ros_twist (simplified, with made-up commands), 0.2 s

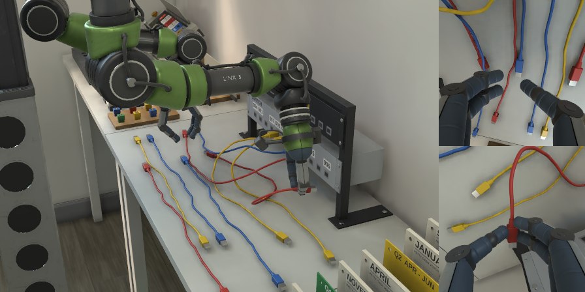R 426 -237 906, 14 9 -99, 30 95 12, 7, tips 0 -12 144, 12 10 146, -12 13 146. L 302 162 881, 18 2 -98, -98 3 -18, 22, tips 0 20 146, 12 -19 146, -12 -19 147. Base. Camera -114 -1194 1527, 32 84 -43, 93 -37 -3

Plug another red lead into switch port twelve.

right_twist: {linear: {x: 0.018, y: 0.077, z: -0.009}, angular: {x: 0.03, y: 0.00, z: 0.67}}
right_gripper: {position: 0.000}
right_thumb: {thumb_x: 0.000, thumb_y: 0.000, thumb_z: 0.000}
right_index: {index_x: 0.000, index_y: 0.000, index_z: 0.000}
right_middle: {middle_x: 0.000, middle_y: 0.000, middle_z: 0.000}
left_twist: {linear: {x: 0.000, y: 0.000, z: 0.000}, angular: {x: 0.00, y: 0.00, z: 0.00}}
left_gripper: {position: 0.023}
left_thumb: {thumb_x: 0.000, thumb_y: 0.000, thumb_z: 0.000}
left_index: {index_x: 0.000, index_y: 0.000, index_z: 0.000}
left_middle: {middle_x: 0.000, middle_y: 0.000, middle_z: 0.000}
cmd_vel: {linear: {x: 0.000, y: 0.000}, angular: {z: 0.00}}
